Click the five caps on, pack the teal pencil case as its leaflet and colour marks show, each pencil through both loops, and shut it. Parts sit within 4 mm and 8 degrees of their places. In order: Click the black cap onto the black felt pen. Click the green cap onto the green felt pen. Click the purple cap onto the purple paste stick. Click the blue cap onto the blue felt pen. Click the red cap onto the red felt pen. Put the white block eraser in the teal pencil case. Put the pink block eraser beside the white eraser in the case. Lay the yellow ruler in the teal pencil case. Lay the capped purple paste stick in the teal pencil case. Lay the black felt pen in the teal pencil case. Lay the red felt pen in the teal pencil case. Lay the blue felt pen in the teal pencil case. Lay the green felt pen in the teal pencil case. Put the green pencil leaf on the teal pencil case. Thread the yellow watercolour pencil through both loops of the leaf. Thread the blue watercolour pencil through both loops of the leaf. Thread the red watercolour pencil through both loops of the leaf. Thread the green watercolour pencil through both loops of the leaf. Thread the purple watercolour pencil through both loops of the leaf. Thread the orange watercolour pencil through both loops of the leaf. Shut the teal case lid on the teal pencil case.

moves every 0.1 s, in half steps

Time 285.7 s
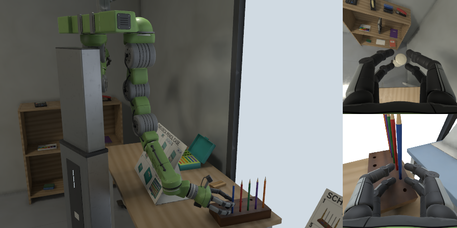C514 R560668527593537499499500400019t518482646i518517647m482518646r482483646e472599581 L384547791490567573590475535025t518521647i518480647m482480647r482520647e395569704

hold
Rt500504500i500495500m500495500r500505500
Rt500504500i500495500m500495500r500505500
Rt500504500i500495500m500495500r500505500
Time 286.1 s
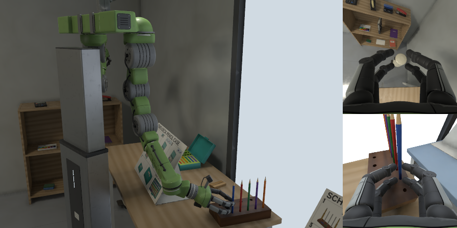C514 R560668527593537499499500400009t518487646i518512647m482512647r482488646e472599581 L384547791490567573590475535025t518521647i518480647m482480647r482520647e395569704

Rt500504500i500495500m500495500r500505500
Rt500504500i500494500m500495500r500505500
Rt500499500i500499499m500495500r500505500
Rt500502499i500494498m500497499r500503499
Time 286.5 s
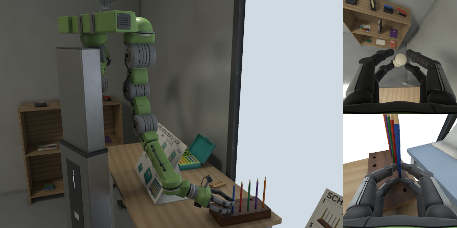C514 R560668527593537499499500400004t518489647i518509648m482507647r482493647e472599581 L384547791490567573590475535025t518521647i518480647m482480647r482520647e395569704

Rt500507497i500489495m500492496r500508496
Rt500511495i500485493m500487493r500513493
Rt500511495i500485493m500487493r500513493
Rt500511495m500487493r500513493
